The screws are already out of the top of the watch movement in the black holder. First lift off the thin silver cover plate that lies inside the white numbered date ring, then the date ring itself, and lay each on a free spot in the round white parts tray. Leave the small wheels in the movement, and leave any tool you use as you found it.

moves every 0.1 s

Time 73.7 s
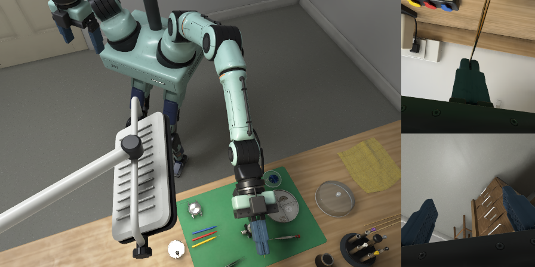C556 R422644421500600500590500457094e396597490 L538682290515533407599500516001e517636413

L503502499
L502501500500498500500
hold
hold
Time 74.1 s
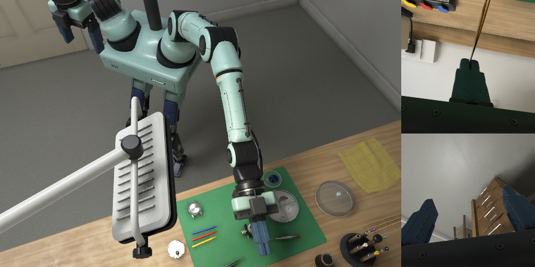C556 R422644421500600500590500457094e396597490 L539682289518533407598500519001e514636412

hold
L500500500500500500509
hold
hold
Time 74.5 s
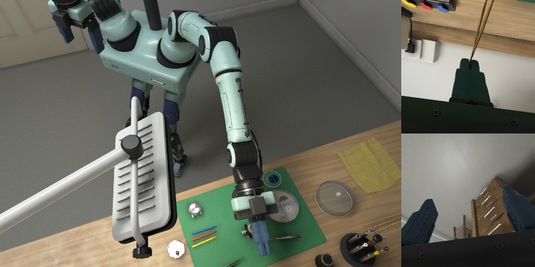C556 R422644421500600500590500457094e396597490 L539682289518533407598500519001e514636412

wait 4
L500501499
hold
hold
L499500500
